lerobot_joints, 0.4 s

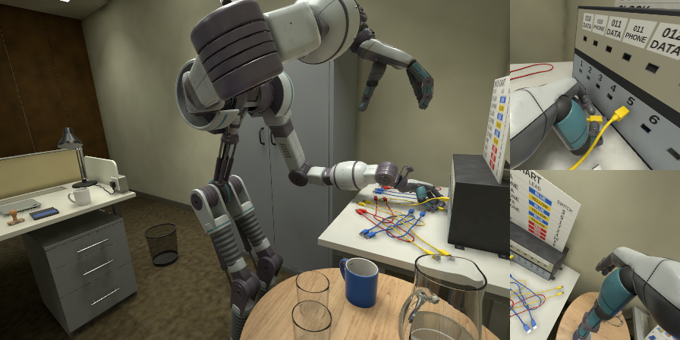R joints 114 39 -71 127 66 -102 81, 598 -37 1234, 2 0 -100, 100 0 2, 119, tips 21 -14 152, 30 130 154, 6 130 154. L joints 22 27 -3 104 -5 -56 98, 732 415 782, 63 -27 -72, -39 -92 0, 7, tips 24 -39 133, 26 -78 136, 9 -54 92. Torso joints 493. Base. Camera 718 -814 1251, -59 77 -24, 80 59 -7
{"right_j1.pos": 114.4, "right_j2.pos": 38.7, "right_j3.pos": -71.3, "right_j4.pos": 126.8, "right_j5.pos": 65.8, "right_j6.pos": -101.7, "right_j7.pos": 81.2, "right_grip.pos": 100, "right_thumb_x.pos": 21.3, "right_thumb_y.pos": -13.6, "right_thumb_z.pos": 151.9, "right_index_x.pos": 29.9, "right_index_y.pos": 129.7, "right_index_z.pos": 153.6, "right_middle_x.pos": 5.8, "right_middle_y.pos": 130.4, "right_middle_z.pos": 154.5, "left_j1.pos": 21.8, "left_j2.pos": 26.7, "left_j3.pos": -2.8, "left_j4.pos": 103.6, "left_j5.pos": -5.0, "left_j6.pos": -56.2, "left_j7.pos": 97.9, "left_grip.pos": 6, "left_thumb_x.pos": 24.1, "left_thumb_y.pos": -38.7, "left_thumb_z.pos": 133.1, "left_index_x.pos": 26.4, "left_index_y.pos": -77.7, "left_index_z.pos": 135.7, "left_middle_x.pos": 8.8, "left_middle_y.pos": -54.3, "left_middle_z.pos": 92.3, "t1.pos": 492.7, "forward.pos": 0.0, "left.pos": 0.0, "turn_left.pos": 0.0}

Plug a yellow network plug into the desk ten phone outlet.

{"right_j1.pos": 114.4, "right_j2.pos": 38.7, "right_j3.pos": -71.3, "right_j4.pos": 126.8, "right_j5.pos": 65.8, "right_j6.pos": -101.7, "right_j7.pos": 81.2, "right_grip.pos": 100, "right_thumb_x.pos": 21.2, "right_thumb_y.pos": -13.5, "right_thumb_z.pos": 151.9, "right_index_x.pos": 30.0, "right_index_y.pos": 129.5, "right_index_z.pos": 153.6, "right_middle_x.pos": 5.7, "right_middle_y.pos": 130.2, "right_middle_z.pos": 154.5, "left_j1.pos": 21.9, "left_j2.pos": 26.7, "left_j3.pos": -2.8, "left_j4.pos": 103.5, "left_j5.pos": -5.1, "left_j6.pos": -56.1, "left_j7.pos": 98.0, "left_grip.pos": 0, "left_thumb_x.pos": 24.1, "left_thumb_y.pos": -43.7, "left_thumb_z.pos": 133.1, "left_index_x.pos": 26.4, "left_index_y.pos": -72.7, "left_index_z.pos": 135.7, "left_middle_x.pos": 8.8, "left_middle_y.pos": -54.3, "left_middle_z.pos": 93.3, "t1.pos": 492.7, "forward.pos": 0.2, "left.pos": 0.1, "turn_left.pos": 0.0}
